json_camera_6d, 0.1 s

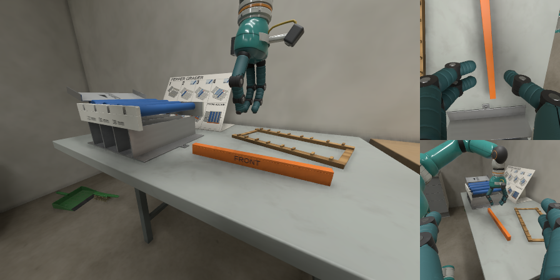R 305 -136 -57, -65 -16 74, 76 -23 61, 126, tips 0 -75 146, 12 74 147, -12 74 147. L 77 -73 301, -3 96 28, -60 21 -77, 36, tips 0 27 145, 12 -26 146, -12 -26 146. Base. Head 34 17. Camera 917, 0 -95 -30
{"right": {"position": [0.305, -0.136, -0.057], "rotation": [-0.074, -0.959, -0.272, 0.757, -0.232, 0.611], "gripper": 0.126, "thumb": [0.000, -0.075, 0.146], "index": [0.012, 0.074, 0.147], "middle": [-0.012, 0.074, 0.147]}, "left": {"position": [0.077, -0.073, 0.301], "rotation": [0.800, 0.189, -0.570, -0.599, 0.206, -0.773], "gripper": 0.036, "thumb": [0.000, 0.027, 0.145], "index": [0.012, -0.026, 0.146], "middle": [-0.012, -0.026, 0.146]}, "base": [0.000, 0.000, 0.000], "head": [0.598, 0.305]}

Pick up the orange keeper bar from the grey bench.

{"right": {"position": [0.305, -0.136, -0.057], "rotation": [-0.074, -0.959, -0.273, 0.757, -0.232, 0.611], "gripper": 0.126, "thumb": [0.000, -0.075, 0.146], "index": [0.012, 0.074, 0.147], "middle": [-0.012, 0.074, 0.147]}, "left": {"position": [0.090, -0.052, 0.296], "rotation": [0.867, 0.149, -0.475, -0.498, 0.272, -0.823], "gripper": 0.036, "thumb": [0.000, 0.026, 0.145], "index": [0.012, -0.026, 0.147], "middle": [-0.012, -0.026, 0.147]}, "base": [0.000, 0.000, 0.000], "head": [0.597, 0.305]}
